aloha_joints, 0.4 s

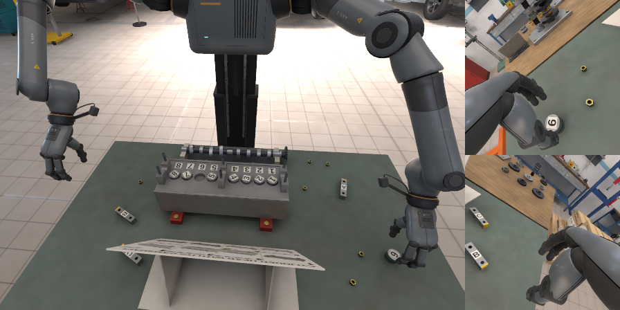R joints 85 99 -126 100 -124 13 -120, 474 -457 185, 1 0 -100, 99 -17 1, 61, tips 16 8 124, 27 85 125, 6 85 125, -13 40 66. L joints 71 52 -145 44 -133 -19 -85, 588 509 65, 0 0 -100, -100 1 0, 60, tips 17 -9 124, 27 -85 125, 6 -85 125, -13 -40 66. Torso joints 833. Base. Camera 917 85 704, -72 -8 -69, -9 100 -2
[1.247, 0.913, -2.533, 0.766, -2.314, -0.338, -1.483, 0.63, 0.017, -0.009, 0.124, 0.027, -0.085, 0.125, 0.006, -0.085, 0.125, -0.013, -0.040, 0.066, 1.475, 1.726, -2.200, 1.742, -2.164, 0.227, -2.100, 0.63, 0.016, 0.008, 0.124, 0.027, 0.085, 0.125, 0.006, 0.085, 0.125, -0.013, 0.040, 0.066, 0.833, 0.000, 0.000, 0.000]

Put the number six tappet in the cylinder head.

[1.213, 0.901, -2.508, 0.722, -2.339, -0.341, -1.464, 0.62, 0.017, -0.008, 0.124, 0.027, -0.085, 0.125, 0.006, -0.085, 0.125, -0.013, -0.040, 0.066, 1.478, 1.725, -2.203, 1.742, -2.157, 0.227, -2.107, 0.63, 0.016, 0.008, 0.124, 0.027, 0.085, 0.125, 0.006, 0.085, 0.125, -0.013, 0.040, 0.066, 0.832, 0.000, 0.000, 0.000]
